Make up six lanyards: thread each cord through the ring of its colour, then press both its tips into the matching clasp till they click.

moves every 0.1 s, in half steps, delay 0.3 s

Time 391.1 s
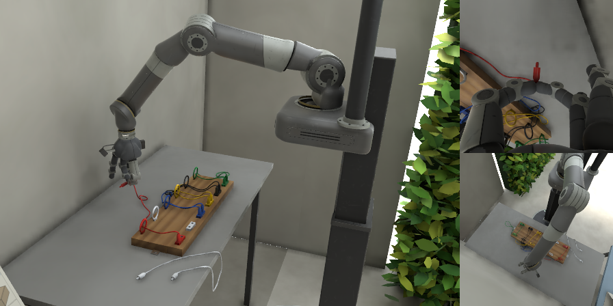C522 R418690642504600502447500585000t500489659i530597676m500508661r470594676e479553612

R494480439501558486500t500522484m500467472r500501499
R493486435501556486500t500522483i500501499m500466471r500502499
R493492433499556485500r500503499
R495496435497558485500t500523482m500465470
R495498435495558486500i500499500m500465469
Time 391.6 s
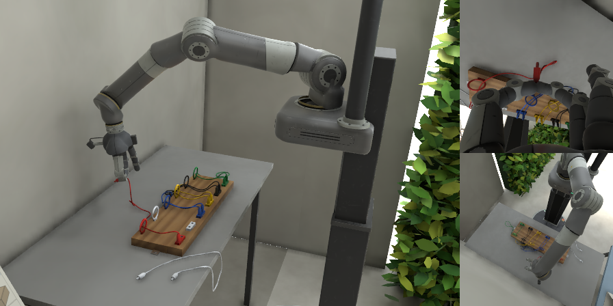C522 R417681626516599500499500600000t500489658i530597676m500507661r470595676e480554598

R497500436493558488500m500464469
R503500433493558488500t500524481m500464468r500499500
R509500434490556489500m500463467
R517500438490556491500i500499500r500499500e505488481
R526500442490558491500t500525480i500499501m500462466r500499501e511476470
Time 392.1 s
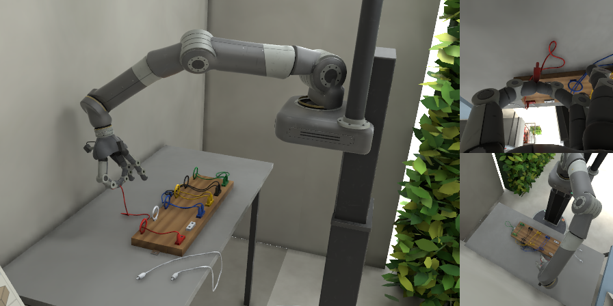C522 R416680608525596485553500585000t500489658i530597675m500507661r470597675e479562594

R535498447487558493500i500499501
R544500453487558495500t500524481m500463467r500499501
R552500461487558495500t500522483m500465471r500499500
R559498467487556495500t500520485i500501499m500468474r500501499
R562498473486556499500t500519486i500503498m500469476r500503498
